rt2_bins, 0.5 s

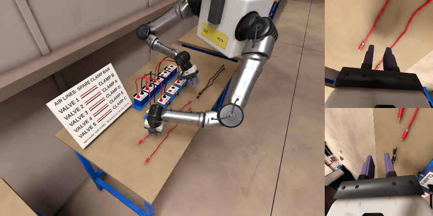R 150 -15 165, -28 53 -80, 53 -61 -59, 26. L 528 166 89, -2 -19 -98, -71 69 -12, 26. Base. Camera 772 719 885, -33 -62 -71, -89 46 1

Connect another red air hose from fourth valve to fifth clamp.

0 173 159 93 57 110 126 183 168 174 120 157 115 101 183 128 128 128
